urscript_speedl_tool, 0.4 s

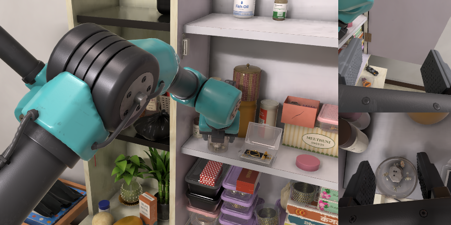R 134 438 852, 12 75 65, 98 0 -18, 56. L -122 319 700, 94 -7 -33, -33 0 -95, 80. Camera 1444, 0 40 91, 100 0 0

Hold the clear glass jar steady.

speedl(in_tool([-0.015, -0.004, -0.054, 0.00, 0.00, 0.00]), a=5) # right
rq_move(116) # right
speedl(in_tool([0.000, 0.000, 0.000, 0.00, 0.00, 0.00]), a=5) # left
rq_move(37) # left
